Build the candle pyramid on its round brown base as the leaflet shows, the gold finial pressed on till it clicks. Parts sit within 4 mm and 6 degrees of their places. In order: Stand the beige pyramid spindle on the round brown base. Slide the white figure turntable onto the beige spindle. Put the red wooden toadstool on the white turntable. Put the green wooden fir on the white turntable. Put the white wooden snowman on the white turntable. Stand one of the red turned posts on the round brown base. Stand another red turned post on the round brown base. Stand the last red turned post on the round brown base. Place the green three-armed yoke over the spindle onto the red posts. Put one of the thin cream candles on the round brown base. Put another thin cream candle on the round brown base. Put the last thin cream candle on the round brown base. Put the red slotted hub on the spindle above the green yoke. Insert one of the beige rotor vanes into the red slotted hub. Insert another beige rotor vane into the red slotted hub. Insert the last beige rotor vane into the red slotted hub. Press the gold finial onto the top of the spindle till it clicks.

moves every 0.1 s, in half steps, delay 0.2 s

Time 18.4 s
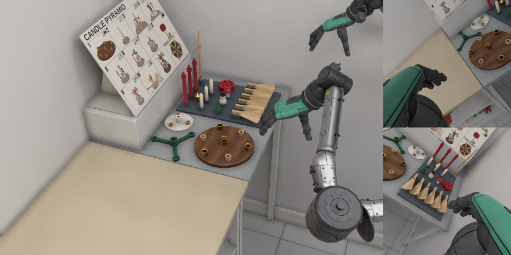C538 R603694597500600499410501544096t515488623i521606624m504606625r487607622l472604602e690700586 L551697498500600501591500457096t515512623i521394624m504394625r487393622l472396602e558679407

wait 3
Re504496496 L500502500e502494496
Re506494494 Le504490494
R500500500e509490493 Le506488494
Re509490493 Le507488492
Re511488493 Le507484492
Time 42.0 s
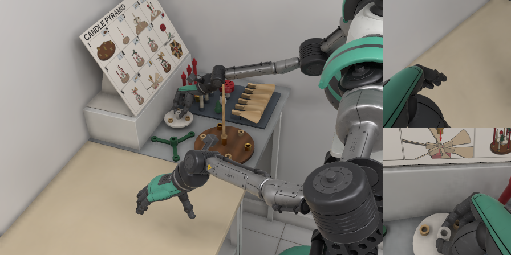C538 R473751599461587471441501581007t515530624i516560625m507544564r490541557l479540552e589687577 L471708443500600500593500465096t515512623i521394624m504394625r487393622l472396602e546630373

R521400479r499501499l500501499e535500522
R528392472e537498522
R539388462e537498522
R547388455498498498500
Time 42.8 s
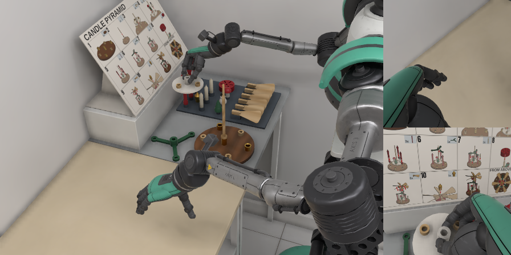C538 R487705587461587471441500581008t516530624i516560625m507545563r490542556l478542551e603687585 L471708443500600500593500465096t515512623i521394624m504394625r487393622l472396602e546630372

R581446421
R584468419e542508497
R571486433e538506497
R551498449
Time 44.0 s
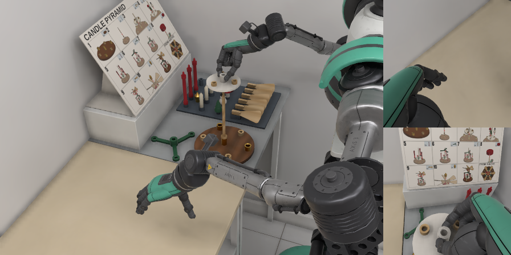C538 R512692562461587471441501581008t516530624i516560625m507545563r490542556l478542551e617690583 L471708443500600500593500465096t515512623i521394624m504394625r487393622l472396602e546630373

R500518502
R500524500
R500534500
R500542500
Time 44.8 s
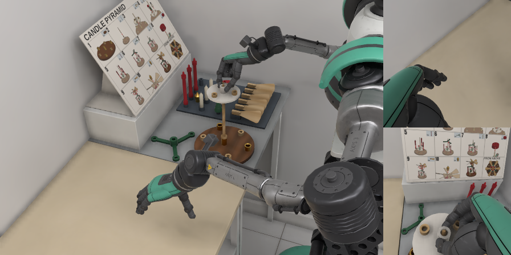C538 R513705563462588471439499579008t516530624i516560625m507545563r490542556l478542551e624690582 L471708443500600500593500465096t515512623i521394624m504394625r487393622l472396602e546630372

R500558498e518500495
R500574498e521504487
R500582500e519506483
R502584500e515508483
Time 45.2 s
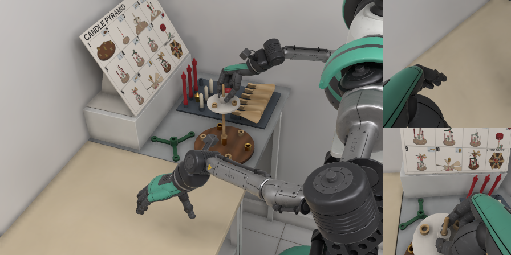C538 R513717562462588471439499579008t516530624i516560625m507545563r490542556l478542551e628691580 L471708443500600500593500465096t515512623i521394624m504394625r487393622l472396602e546630372

R502584500e511508481
R500582500e507508480
R500572500
R502562498
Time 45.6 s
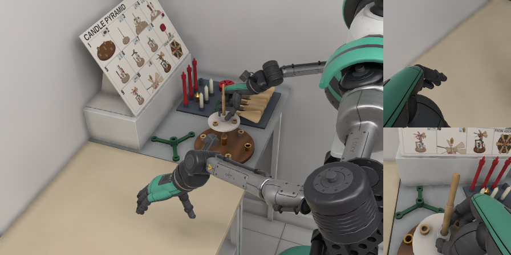C538 R513736562462588471439499579008t516530624i516560625m507545563r490542556l478542551e630692576 L471708443500600500593500465096t515512623i521394624m504394625r487393622l472396602e546630372

R502544498
R500528500
R500514500
hold
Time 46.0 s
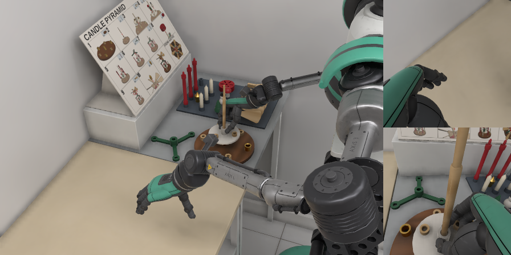C538 R513747562462588471439499579008t516530624i516560625m507545563r490542556l478542551e630694573 L471708443500600500593500465096t515512623i521394624m504394625r487393622l472396602e546630373

hold
hold
R500498500t501507498i500494498
R500496502t500501500i500499500
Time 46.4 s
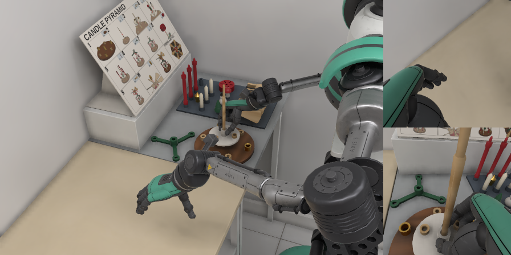C538 R513747562462588472439499579008t516530624i516560625m507545563r490542556l478542551e630694573 L471708443500600500593500465096t515512623i521394624m504394625r487393622l472396602e546630373

Rt500499500i500501500
R500498500t500498500i500501500
Rt500498500i500502500
R502496500t500497500i500503500
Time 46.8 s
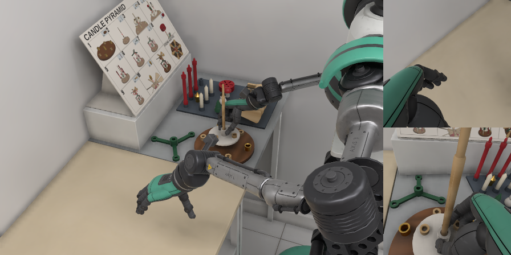C538 R513747562462588472439499579011t515528624i516562625m507545563r490542556l478542551e630694573 L471708443500600500593500465096t515512623i521394624m504394625r487393622l472396602e546630373

R510488507t500494500i500508500m500498503r500500503l500499503
R517478513m500498504r500499503
R525464520m500500506r500498507l501498506
R528458526500498500500i499503500m500500506r500500504
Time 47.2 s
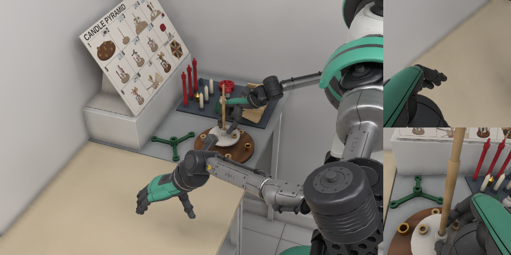C538 R516743564462588472439499579019t515523624i516570625m507543566r490542559l478541553e632693575 L471708443500600500593500465096t515512623i521394624m504394625r487393622l472396602e546630373

R520468533502490498500t500495500i499506500m500500506r500500504l500500503
R509486545506480494500m500500505r500500502l500500502e502458564
R501500570513464491500r500500502e486434591
R498510596517450485500r500500502
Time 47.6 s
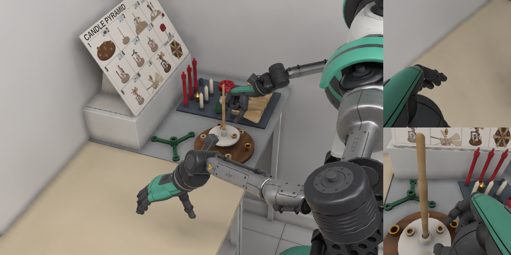C538 R519738571466589471433498574025t515519624i515575625m507543573r490541563l478540557e636686584 L471708442500600500594500465096t515512623i521394624m504394625r487393622l472396602e546630372

R497510612519444485500l501500501
R498510616521442487500
R501508610521444491500r500499501
R501506602520450493500l500500501
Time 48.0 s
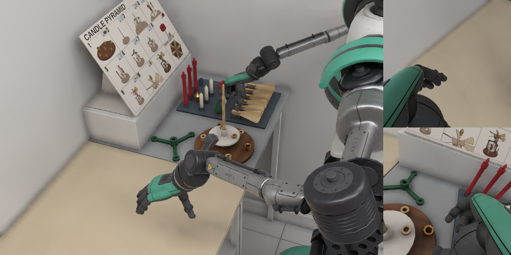C538 R520740597489596476407499536028t515518624i515576625m507544574r490541565l479539559e628667604 L471708443500600500594500465096t515512623i521394624m504394625r487393622l472396602e546631372

R502506596520454495500
R502508592522452497500
R500510592522450499500
R500510586520452499500
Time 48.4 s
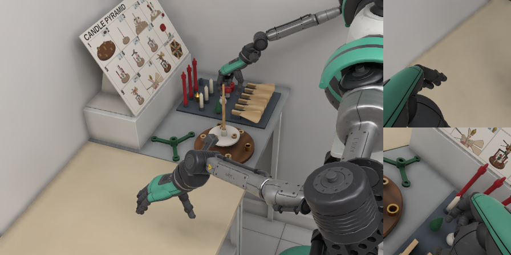C538 R520742615498599487400499505028t515517624i515576625m507544574r490540566l478539560e621661608 L471708443500600500593500465096t515512623i521394624m504394625r487393622l472396602e546631372

R501508576518458501500
R500512556514470501500
R500520528508484501500
R501520510504492500500
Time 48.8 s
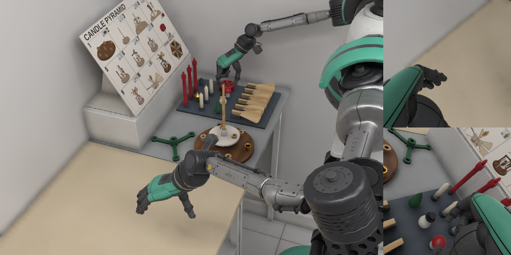C538 R521745632501600498403500475028t515517624i515576625m507544574r490540566l478539560e612665606 L471708443500600500593500465096t515512623i521394624m504394625r487393622l472396602e546631372

hold
hold
hold
hold
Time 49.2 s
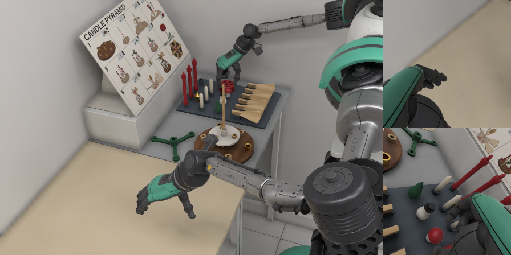C538 R521747633500600500404500472028t515517624i515576625m507544574r490540566l478539560e610667605 L471708443500600500594500465096t515512623i521394624m504394625r487393622l472396602e546631372

R498512498500500498500
R496522498
R496526498500502498500
R498524500t500502500i500497500
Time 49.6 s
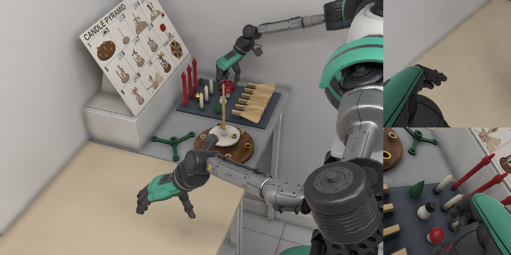C538 R520750633502600500404501472028t515517624i515576625m507544574r490540566l478539560e608668604 L471708443500600500594500465096t515512623i521394624m504394625r487393622l472396602e546631372

R500516500t500505500i500495500
R500508500
R500504500i500495500
R500504500t500503500i500495500
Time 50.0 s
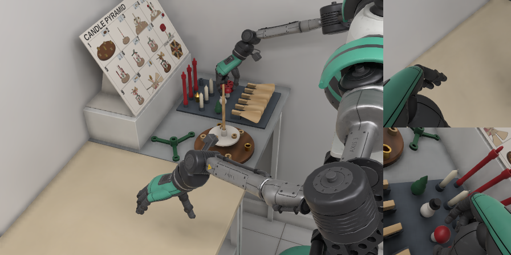C538 R520753633502600500404502473022t515521624i515572625m507544574r490540566l478539560e606670603 L471708443500600500593500465096t515512623i521394624m504394625r487393622l472396602e546631372

Ri500495500
Rt500503500i500495500
Rt499503500i500495500
Rt499503500i500495500
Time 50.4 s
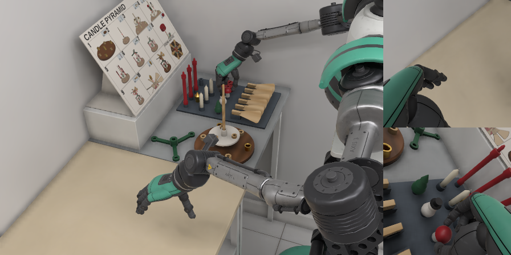C538 R520754632502600500404502473017t515524624i515567625m507544574r490540566l478539560e606670602 L471708443500600500593500465096t515512623i521394624m504394625r487393622l472396602e546631372

Rt500501500i500498499
Rt501505499i501494498m500500499r500500499l501500499
R502498500t502510498i502490497m500500497r500500497l501500497
R502486500t501511497i502490497
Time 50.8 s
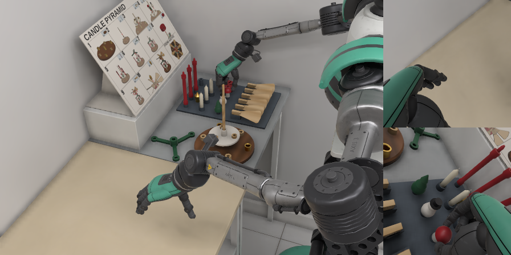C538 R520754633502600500404502473015t515524624i515565625m507544574r490540565l479539559e606670602 L471708443500600500593500465096t515512623i521394624m504394625r487393622l472396602e546631372

R500468500500498500500t501512497i502489497m500500497r500500497l501500497
R494444494500494500500m500500497r500500497l501500498e517470521
R485426485500490500500m500500497l500500498
R468432466500478500500m500500497r500500497l500500498
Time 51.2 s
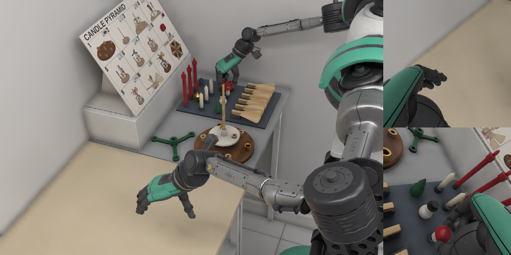C538 R520747632502600500404502471014t516525624i516564625m507544570r490540562l479539556e609666605 L471708443500600500593500465096t515512623i521394624m504394625r487393622l472396602e546631372

R450448445500464500500
R429472425498450500500m500500497r500501497l500501498
R418490412498442498500
R421496398500436500500m500500497r500501498l500501498
